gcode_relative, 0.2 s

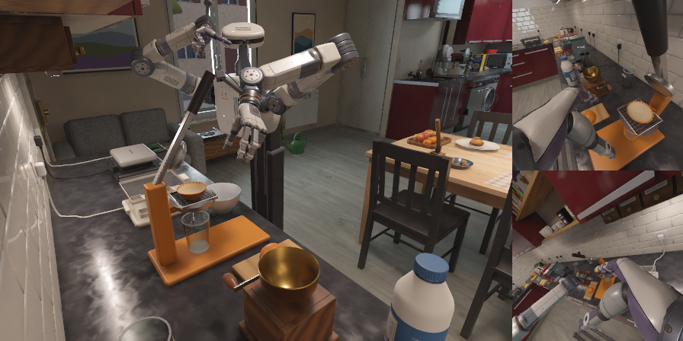R 310 110 529, 5 92 -38, 99 -9 -8, 96, tips 15 -12 123, 21 106 124, 4 106 125, -13 107 122, -28 104 102. L 570 428 263, 48 -16 -86, -38 -92 -4, 96, tips 15 8 124, 23 -102 125, 6 -102 125, -10 -40 66, -22 -39 59. Base. Camera 1092 946 516, -70 -60 -39, -64 77 -3

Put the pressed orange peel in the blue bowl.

T2 G91 G1 X18.9 Y-3.1 Z-14.1 A0.5 B1.3 C-0.4 S95.9
